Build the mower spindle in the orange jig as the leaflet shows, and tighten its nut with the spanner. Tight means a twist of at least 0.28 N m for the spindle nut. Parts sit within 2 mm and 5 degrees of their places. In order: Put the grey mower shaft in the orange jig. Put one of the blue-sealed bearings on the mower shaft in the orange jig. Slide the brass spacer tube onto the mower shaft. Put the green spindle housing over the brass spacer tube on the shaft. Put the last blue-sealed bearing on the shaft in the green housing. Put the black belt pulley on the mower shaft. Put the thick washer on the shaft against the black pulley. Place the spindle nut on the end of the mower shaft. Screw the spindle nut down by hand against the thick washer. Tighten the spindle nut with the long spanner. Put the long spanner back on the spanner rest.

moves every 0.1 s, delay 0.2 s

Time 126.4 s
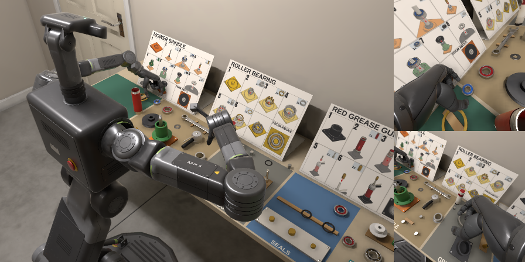C541 R512717483471594518553500585019t515523624i515571625m506543574r490540566l478539560e524664375 L444757611511594468405500468035t515488624i515419626m506456574r490460566l479461559e361698568

L504513492t500497500i500503500
L502508495500499500500t500495500i500505500
L501504497
L500501498500499500500t500496500i500505500
Lt500496500i500505500
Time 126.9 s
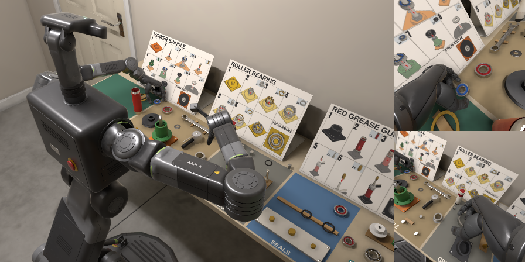C541 R512717483471594518553500585019t515523624i515571625m506543574r490540566l478539560e524664375 L446763608511594468405501468030t515484624i516422626m506456574r490460566l479461559e361701567

Li500505500
L499499500500501500500t500496500i500505500
Lt499496500i499505500
L500499500500501500500t499500500i500502500
Lt500494499i501507498m500500499r500500499
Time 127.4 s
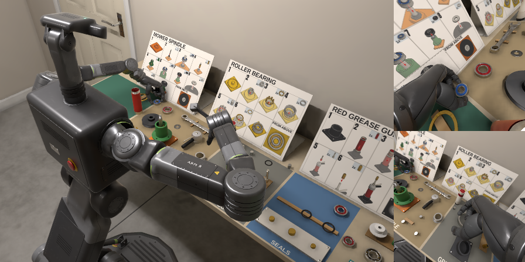C541 R512717483471594518553500585019t515523624i515571625m506543574r490540566l478539560e524664375 L446764608511594468405500468023t516480624i515428626m506456574r490460566l479461559e361701567

Lt501489498i502512497m500500497r500500497l501499498
Lt501485497i501514496
Li501513497m500500497r500500497l501499497
Lt501485497i501514497m500500497r500500497
L500497499m500500497l500500498
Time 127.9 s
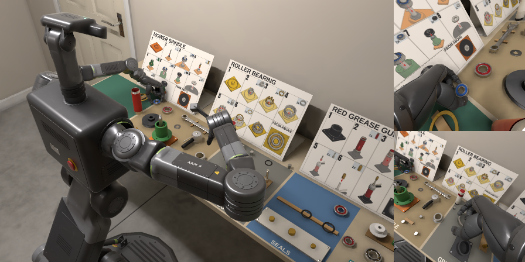C541 R512717483471594518553500585019t515523624i515571625m506543574r490540566l478539560e524664375 L446764608511594468405500468021t515480624i515430625m506456572r490460563l479460557e362701567

L500495499m500500497r500500497l500500498
L500490497
L500485495m500500497r500500497l500499498
L501477491
L501470488m500500497r500499498l500499498
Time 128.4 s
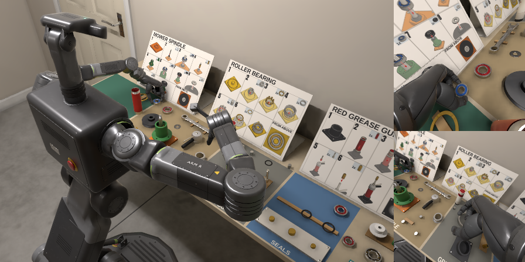C541 R512717483471594518553500585019t515523624i515571625m506543574r490540566l478539560e524664375 L447762607511594468405500468021t515479624i515430625m507456568r490460560l479460554e361701567

L502464483
L503462478e484482503
L505462472m500499498r499499499l500499499e485481503
L505465467
L506469461
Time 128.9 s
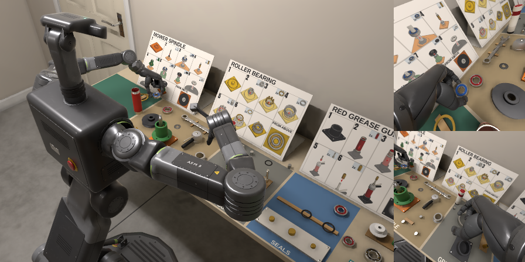C541 R512717483471594518553500585019t515523624i515571625m506543574r490540566l478539560e524664375 L448744598511594469405500468021t515479624i515430625m507456564r490459557l479459552e352692569

L507474458t500485497r500499499l500500499
L507479454
L508482451
L508484450
L508484451
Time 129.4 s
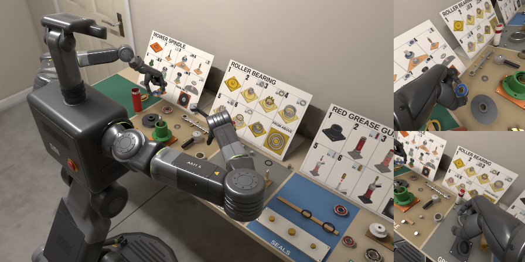C541 R512716483471594518553500585019t515523624i515571625m506543574r490540566l478539560e524664375 L451731577511594469405501468021t514479624i515430625m507455563r490457556l478458551e346687569

L508485450
L508488451
L508492455e513500504
L507496461
L505499468
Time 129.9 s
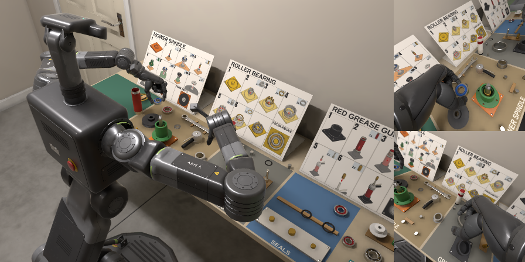C541 R512717482471594518553500585019t515523624i515571625m506543574r490540566l478539560e524664375 L456724550511594469405501468021t514479624i515430625m507455563r490457556l478458551e350686570

L504501475
L502503484
L501504490
L500503496
L500502499
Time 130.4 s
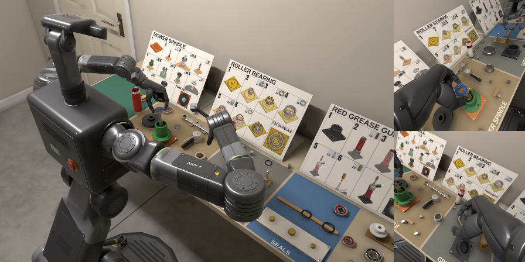C541 R512717482471594518553500585019t515523624i515571625m506543574r490540566l478539560e524664375 L458724537511594468405500468021t514479624i515430625m507455563r490457556l478458551e355689571

hold
hold
L499499500
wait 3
L500500500
L500501500
L500504500
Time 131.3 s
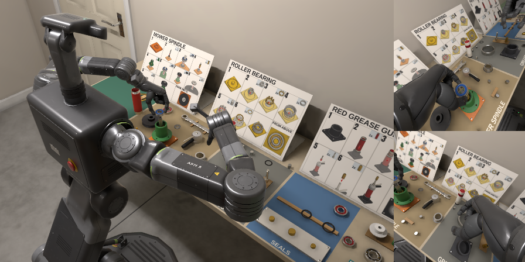C541 R512717482471594518553500585019t515523624i515571625m506543574r490540566l478539560e524664375 L458725536511594468405500468021t514479624i515430625m507455563r490457556l478458551e356689570

L500507501
L500511501
L499514500
L499516500
L499517500
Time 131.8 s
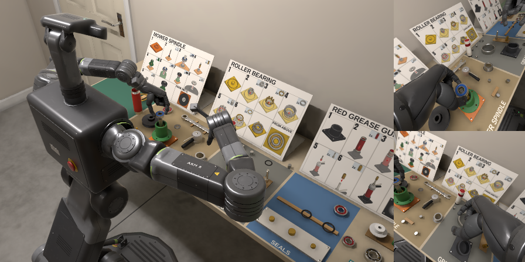C541 R512717482471594518553500585019t515523624i515571625m506543574r490540566l478539560e524664375 L459729536511594468405500468021t514479624i515430625m507455563r490457556l478458551e355692570

L499516500
L500514500t502489498i502511498
L500509500t501496499i501504499
L499505500t500501500i500499500
Lt500501500
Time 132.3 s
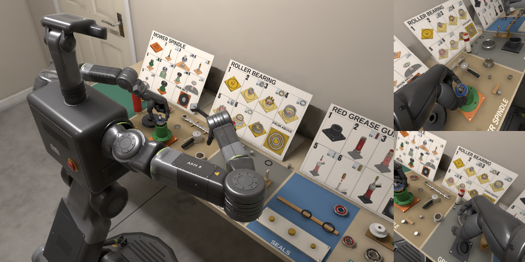C541 R512717482471594518553500585019t515523624i515571625m506543574r490540566l478539560e524664375 L459738536511594468405500468022t515479624i515430625m507455563r490457556l478458551e355695568

Lt500502500i500498500
L500497500t500502500i500498500
L500495500t500497500i500501500m500501512r500502510l501503509
L500495500t500495500i500501500
L499495501i500501500
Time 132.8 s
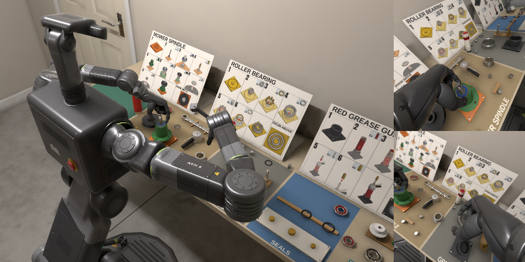C541 R512716482471594518553500585019t515523624i515571625m506543574r490540566l478539560e524664375 L458738536511594468405500468026t514482624i515427625m507455563r490457556l478458551e355695569

Lt500495500
L499498500t500496500
L500499500t500496500
Li501505499
L500501500t501493498i501511498m500500497r500500498l500499498
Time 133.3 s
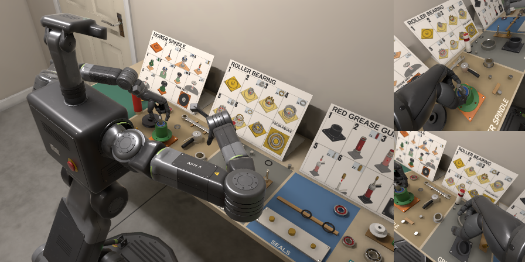C541 R512717482471594518553500585019t515523624i515571625m506543574r490540566l478539560e524664375 L458737536511594468405500468017t515475624i515428625m507456574r490459566l479461560e355695569

L499502500t500499500i500505500m499500500r500501500l500499500
L499504500i499499500
L499504501t500496500i500502500m499500500r500500499l501500500
L500503500t500501500i500501500m500500501r500500501l500501500
L500502500t501496499i501506499m500500499r500499499l500500499
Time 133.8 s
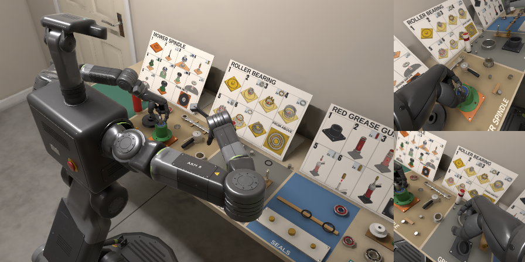C541 R512717482471594518553500585019t515523624i515571625m506543574r490540566l478539560e524664375 L458738536511594468405500468012t515472624i515433625m506456574r490460566l478460559e355695568

Lt500501500i500498500m500500501r500500501l500500501
Lt500503501i499498501
Li499497501m500500501
Lt499504501
Lt499507501i500497500
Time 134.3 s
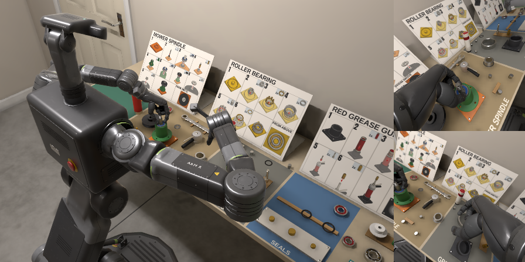C541 R512716482471594518553500585019t515523624i515571625m506543574r490540566l478539560e524664375 L459739536511594468405500468010t515470624i515434625m506456574r490460566l479461560e355696568

L498499502t499514500i500492500
L498498504t499521500i500487500
L497495508t500514500i500488500
L495492513t501505500
L492492519500499500500
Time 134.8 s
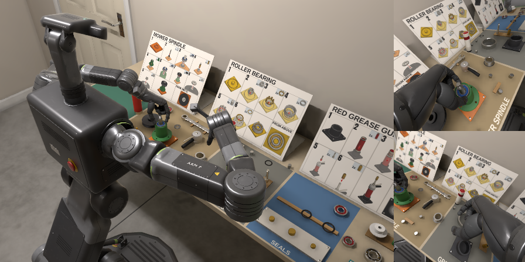C541 R512717482471594518553500585019t515523624i515571625m506543574r490540566l478539560e524664375 L458739537511594468405500468027t515483625i515426626m506456574r490460566l479461560e354695568

L490495523501497500500t500494500i499503500e485487500
L486501528503494501500t500493500i500504500l500500499
L484505531504492502500t500496500i500502500l500501500
L482512531505490503500t500497500i500503500
L481517531506489504500t500501500i500501500
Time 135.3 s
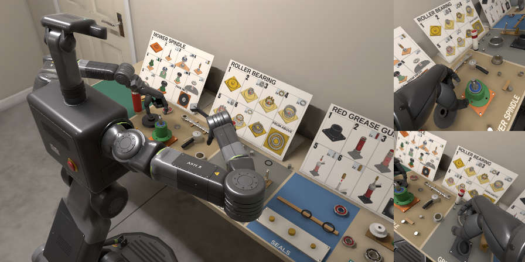C541 R512716482471594518553500585019t515523624i515571625m506543574r490540566l478539560e524664375 L454736547512595471407501464031t515485625i515422625m506456574r490460566l479461560e348690568

L481521528506488504500l501500500
L483521526506488503500t500501500
L486518521505490503500
L490514516504493503500
L493510511504495502500
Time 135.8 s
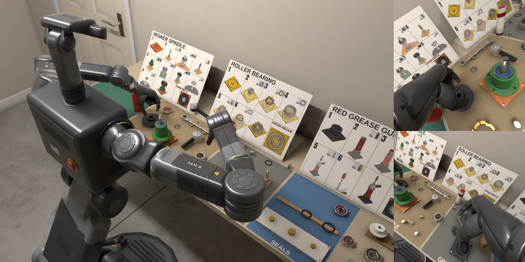C541 R512716482471594518553500585019t515523624i515571625m506543574r490540566l478539560e524664375 L444747565511598484417500445029t515484625i515423625m506457574r490460566l479461560e339690565

L495507508503496501500
L497503504
L498501502
hold
hold
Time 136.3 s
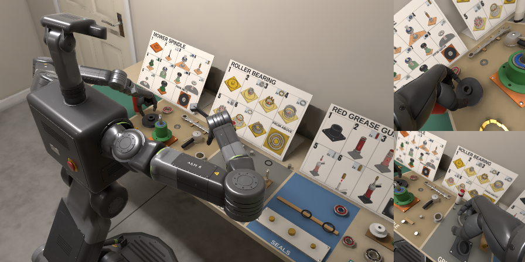C541 R512716482471594518553500585019t515523624i515571625m506543574r490540566l478539560e524664375 L441751569509599489421500439029t515484625i515423625m506457574r490460566l479461560e339691564

hold
L502501500
L503504500
L504509500
L505513499
L505514499
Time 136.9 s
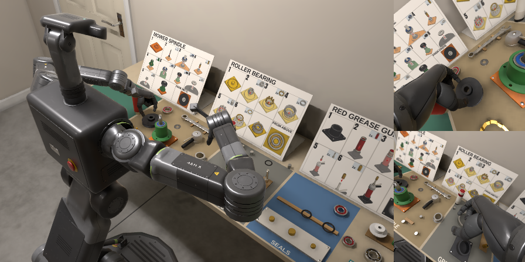C541 R512716482471594518553500585019t515523624i515571625m506543574r490540566l478539560e524664375 L441752569509599489421500439029t515484625i515423625m506457574r490460566l479461560e339691565

L503513499500499500500t500497500i500503500
L502508499t500495500i500505500
L501504499500498500500t500495500i500505500
L500501500t500495500i500505500
L500500500500500500500t500495500i500505500
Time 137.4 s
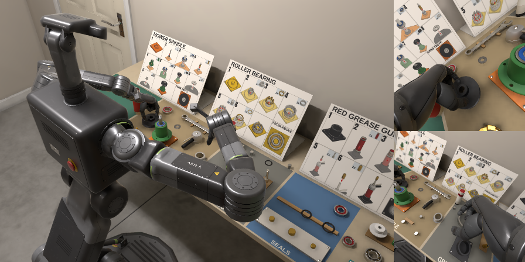C541 R512716482471594518553500585019t515523624i515571625m506543574r490540566l478539560e524664375 L443759569509599489422500438024t515481625i515426626m506457574r490460566l479461560e342696564

Li500505500
L500500500500501500500t500495500i500506500
Lt500498500i500502500
L500500500500501500500t501490498i501509498m500500499r500500499l500500499
Lt501482495i502517495m500500497r500500497l500500497
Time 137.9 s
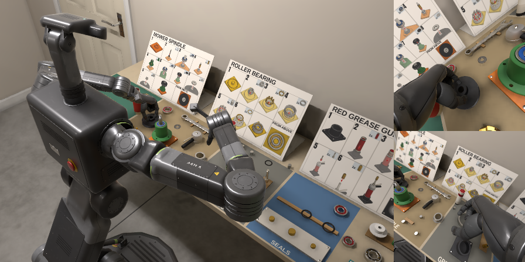C541 R512716482471594518553500585019t515523624i515571625m506543574r490540566l478539560e524664375 L443759569509599489422500438018t515477625i515431626m506457574r490460566l479461560e342696564

Lt502476492i503523492l501500497
Lt502477493m500500497r500500497
L499499501t502476493i504524492m500500497r500500497l501499497
Lm500500497
L500498500i503523492m500500497r500500497
L500495499m500500497r500500497l500500498
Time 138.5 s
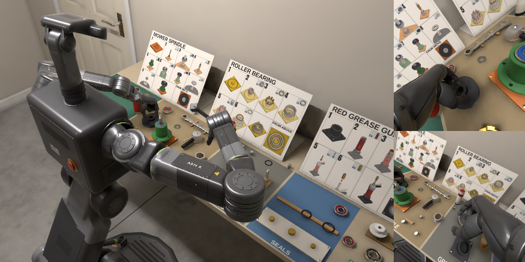C541 R512716482471594518553500585019t515523624i515571625m506543574r490540566l478539560e524664375 L443759569509599489421500438015t515475624i517433626m506456569r490460561l479460555e342696564

L501489498500501500500
L502482496500502500500m500500497r500499497l500500498
L504475492500503500500e502490504
L506467488500504500500m500500497l500499499e503486506
L507459485500506500500
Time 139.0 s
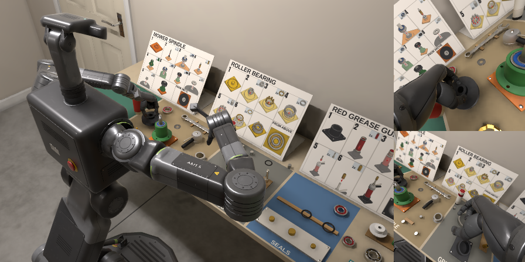C541 R512716483471594518553500585019t515523624i515571625m506543574r490540566l478539560e524664375 L444753567509599488420500440015t515475624i516433625m506456565r490459557l479460552e342693565

L508454482500507500500m500499498r499499499l500499499
L510453479500508500500
L511454476499509500500
L513458473499510500500t503476493r500498499l500499499
L514465470500512500500
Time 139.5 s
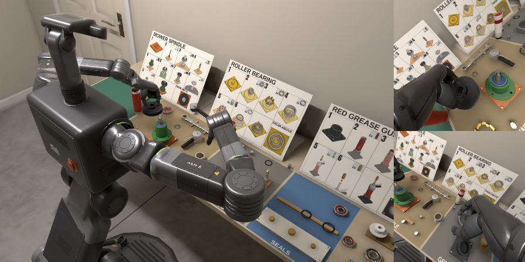C541 R512716482471594518553500585019t515523624i515571625m506543574r490540566l478539560e524664375 L449730557507599487413500451016t515475624i515433625m506455562r490459556l478459551e347686569

L515475469500513500500
L514484470500512500500
L513493472500510500500
L510500476499509500500
L507503483499507500500
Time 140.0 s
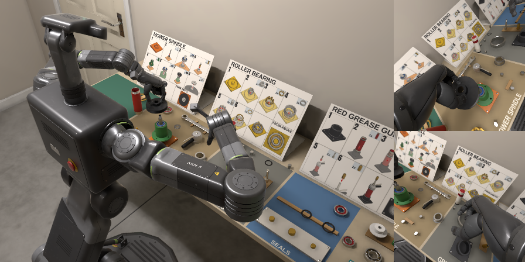C541 R512717482471594518553500585019t515523624i515571625m506543574r490540566l478539560e524664375 L456718542504599487405500469016t515475624i515433625m506455562r490457555l478458550e357685572

L504504490500504500500e508500501
L502503496
L500501499
hold
hold
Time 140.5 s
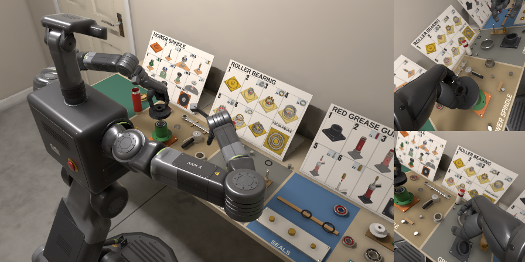C541 R512717482471594518553500585019t515523624i515571625m506543574r490540566l478539560e524664375 L459721536503599486403500477016t515475624i515433625m506455562r490457555l478458550e363686572

hold
L499499500
L499500499501500500500
L499503499
L499506499502500500500
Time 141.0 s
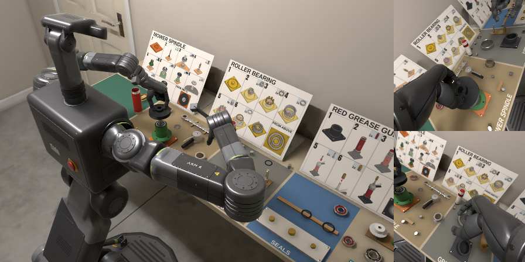C541 R512717482471594518553500585019t515523624i515571625m506543574r490540566l478539560e524664375 L458721536503599486403500477016t515475624i515433625m506455562r490457555l478458550e363686572

L499509500
L499511500
L499513500
L499514500
L499515500
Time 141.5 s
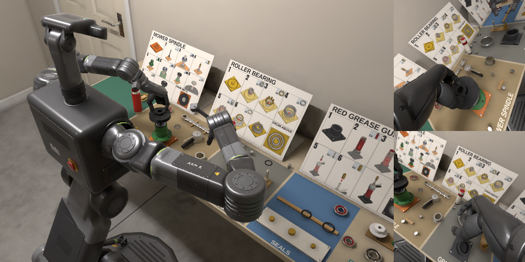C541 R512717482471594518553500585019t515523624i515571625m506543574r490540566l478539560e524664375 L458726536503599488403500477016t515475624i515433625m506455562r490457555l478458550e363689572

L500514501
L499511500
L499507500
L499503500
L500501501
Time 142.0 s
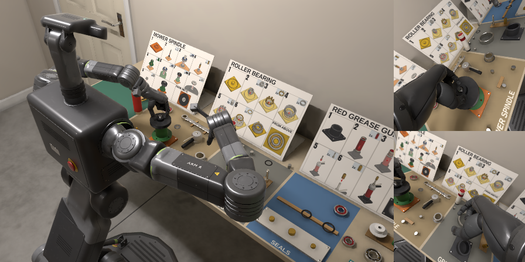C541 R512717482471594518553500585019t515523624i515571625m506543574r490540566l478539560e524664375 L458734536503599488403500477016t515475624i515433625m506455562r490457555l478458550e362693571

hold
L499500500
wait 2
Lt501482495i502517495
Lt501494499i501506499
Lt500501500i500499500
Lt500501500i500499500
Lt500502500i500499500
Lt500502500i500498500
Lt500506500i500495500m500500502r500501501l500501501
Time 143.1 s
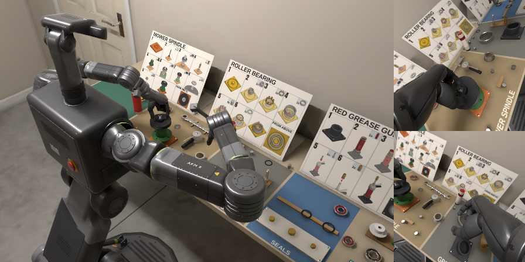C541 R512717482471594518553500585019t515523624i515571625m506543574r490540566l478539560e524664375 L458734536503599488403500477020t515478624i515430626m506455562r490457555l478458550e362693571

Lt500508500i500491500m500501506r500501502l501503503
Lt500509500i500491500m500500507r500501505l500501504
Li500492500m500500506r500501504l501502504
Li500495499m500500506r500502506l501501505
Li500498499r500501505l501501504
Lt500495500i500504500r500501505l500500504
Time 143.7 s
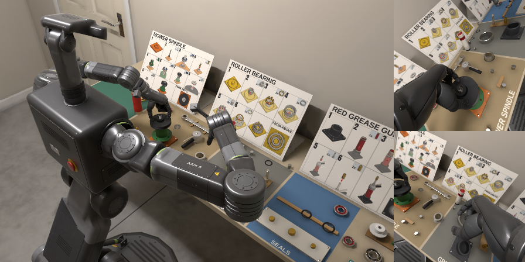C541 R512717482471594518553500585019t515523624i515571625m506543574r490540566l478539560e524664375 L458734536503599488403500477033t515486624i515420626m506456570r490459560l478461555e362693571

Lt501487499i501512500m500500499r500500501l500499501
Lt501478497i502520498m500500497r500500497l500499498
Lt501478496i502520496r500500497l501499497
Lt499508501i499493501m500500502r500500502l500500501
Lt499511501i499490501r500500502l500500502
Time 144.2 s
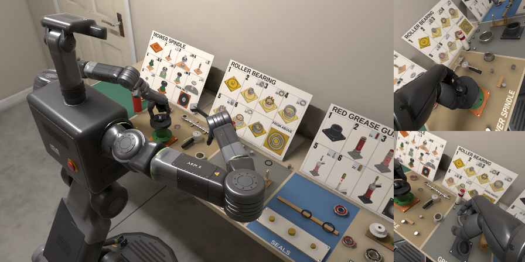C541 R512717482471594518553500585019t515523624i515571625m506543574r490540566l478539560e524664375 L458734536503599488403500477016t516475624i516431625m506456571r490460562l479460557e362693571

Lt499513501i498489501m500500502r500500502
Lt499510500i499495500m500500501r500500501l500500501
Li499500500m500500501
Li500502500r500500501
Lt500501500
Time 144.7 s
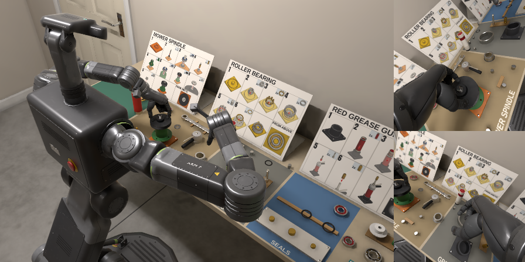C541 R512717482471594518553500585019t515523624i515571625m506543574r490540566l478539560e524664375 L458734536503599488403500477034t515488624i515421626m506456574r490460565l478461559e362693571

Lt501497500
Lt501495500
L499499501
L499498503t500495500i501502500
L498495509t500497500i501501500
L497491515t500499500
L495487520
L494486522t500501500
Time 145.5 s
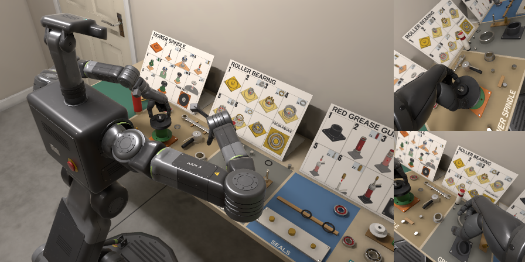C541 R512717482471594518553500585019t515523624i515571625m506543574r490540566l478539560e524664375 L458733538503599488403500477028t515483624i515423626m506456574r490460566l478461559e360691571

L494488519
L496491513
L498495507i499499500
hold
hold
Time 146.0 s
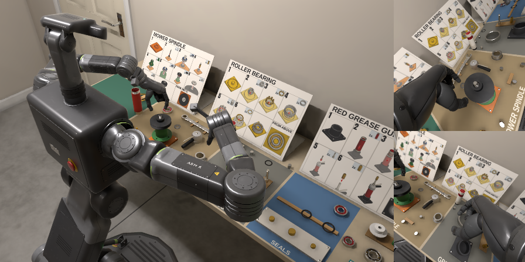C541 R512716482471594518553500585019t515523624i515571625m506543574r490540566l478539560e524664375 L456727547503599488403500477029t515484624i516423626m506456574r490460566l478461559e355687571

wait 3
L499500500
hold
hold
L500500501
hold
hold
Lt500503501i500496501
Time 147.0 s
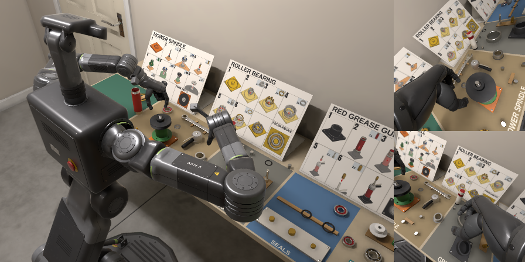C541 R512717482471594518553500585019t515523624i515571625m506543574r490540566l478539560e524664375 L456727547503599488403500477029t515484624i515422626m506456574r490460566l478461559e355687571

Lt500512501i500487501
Lt500520500i500481500
Lt500523498i500477497
Lt500518497i501485497
Li501491498
hold
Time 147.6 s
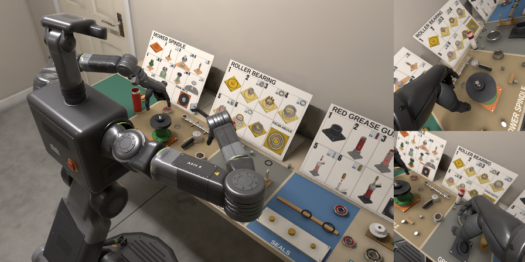C541 R512717482471594518553500585019t515523624i515571625m506543574r490540566l478539560e524664375 L456727547503599488403500477062t515505624i515399625m506456574r490460566l478461559e355687571

Lt500502500
hold
hold
hold
L500501501500502500500t500490502i499505502
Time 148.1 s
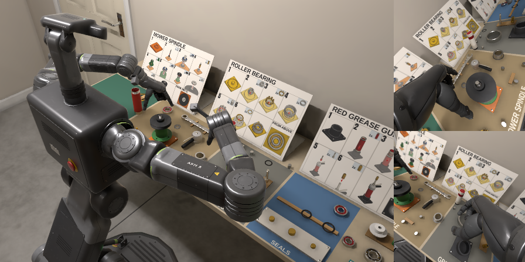C541 R512717482471594518553500585019t515523624i515571625m506543574r490540566l478539560e524664375 L456727547503599488403500477072t515513623i516394624m506456574r490460566l478461559e355687571

L502504502501503500500t500488502i499510502
L504508503501505500500t500489501i500511502
L507512505502507500500t500491499i500510500
L510518508502510500500t500491494
L512522510502513499500t500489487
L513525511503514499500t501489484i500505491e512506500
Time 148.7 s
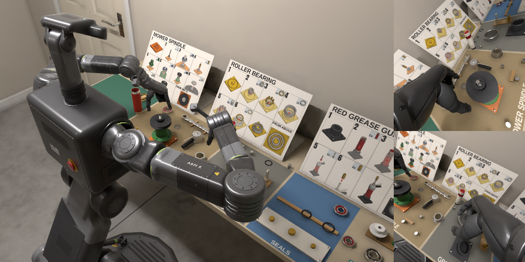C541 R512716482471594518553500585019t515523624i515571625m506543574r490540566l478539560e524664375 L458732549502600490401500486050t515498624i515409627m506456574r490460566l478461559e358689571

L514528511504515500500t500495490i501511483e515505501
L515529512503516500500t500496493i501511483e518508500
L516530512503516499500t500495497i500501502m500500499
L514528511503515499500t500498498i499497502m500501500
L512526510503514499500t500499501i500502497m500500499
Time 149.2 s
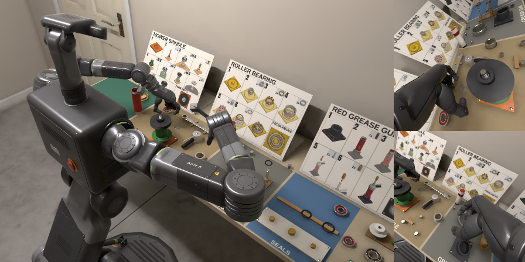C541 R512717482471594518553500585019t515523624i515571625m506543574r490540566l478539560e524664375 L466747555500600495401500514031t516485608i516422609m506456574r490460566l478461559e366694571

L510521508503511499500t500495501i502511490m500500498r500500498l501500498
L508516506503509499500t500500499i500501496m500499500r500500501l501500500
L505512504502507500500t500499499i499499501m500500501r499500500
L503508503501504500500t500503499i499496500r500500501
L501503502501502500500
